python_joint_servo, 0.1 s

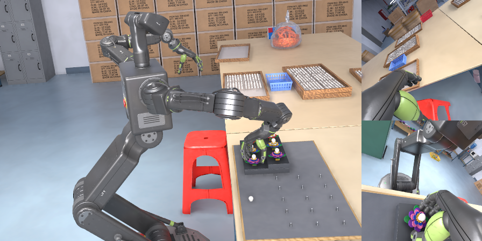R joints 100 55 -121 92 -48 78 68, 384 -273 54, 0 -1 -100, -71 71 0, 48, tips 15 15 124, 21 78 125, 4 78 125, -12 79 122, -27 81 109. L joints 60 121 -49 124 104 -57 11, 314 456 254, 0 0 -100, -100 0 0, 96, tips 15 12 123, 21 -106 124, 4 -106 125, -13 -107 122, -28 -104 102. Torso joints 346. Base. Camera -153 -1725 815, 17 92 -35, 97 -21 -9
right.servo_j([1.742, 0.966, -2.112, 1.604, -0.838, 1.367, 1.179])
right.gripper.move(0.048)
right.move_thumb(0.015, 0.015, 0.124)
right.move_index(0.021, 0.078, 0.125)
right.move_middle(0.004, 0.078, 0.125)
right.move_ring(-0.012, 0.079, 0.122)
right.move_little(-0.027, 0.081, 0.109)
left.servo_j([1.043, 2.105, -0.852, 2.163, 1.810, -0.993, 0.196])
left.gripper.move(0.096)
left.move_thumb(0.015, 0.012, 0.123)
left.move_index(0.021, -0.106, 0.124)
left.move_middle(0.004, -0.106, 0.125)
left.move_ring(-0.013, -0.107, 0.122)
left.move_little(-0.028, -0.104, 0.102)
torso.move(0.346)
base.move(0.000, 0.000, 0.000)

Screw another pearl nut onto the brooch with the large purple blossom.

right.servo_j([1.751, 1.010, -2.112, 1.635, -0.829, 1.307, 1.276])
right.gripper.move(0.049)
right.move_thumb(0.014, 0.014, 0.124)
right.move_index(0.022, 0.078, 0.125)
